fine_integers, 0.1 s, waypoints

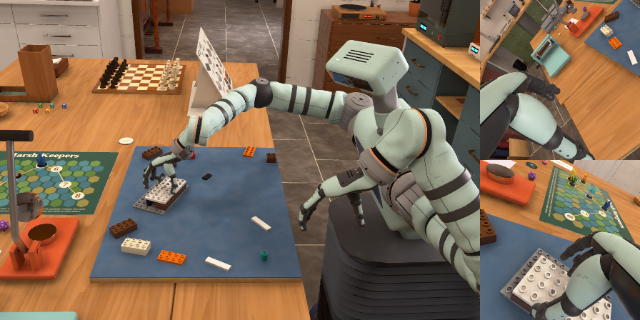R 727 -33 71, 8 32 -94, 93 -36 -4, 46, tips 13 -1 103, 13 79 103, 5 37 62. L 369 422 303, 0 0 -100, -100 0 0, 81, tips 13 10 103, 18 -89 104, 3 -90 105. Base. Camera 566 1036 775, -5 -87 -50, -100 4 3
72748,-3262,7053,-23982,-16312,-3700,4619,1285,-98,10274,1294,7904,10309,540,3657,6210,36878,42193,30331,22189,-22209,0,8060,1268,1036,10330,1783,-8905,10425,344,-8954,10525,0,0,0

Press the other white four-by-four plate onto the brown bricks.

72578,-3092,6858,-24385,-16582,-3014,3144,1285,1102,9074,1294,6804,9109,541,3661,6231,36890,42225,30306,22200,-22212,-7,8060,1268,1036,10330,1783,-8905,10425,344,-8954,10525,-4,-8,-4
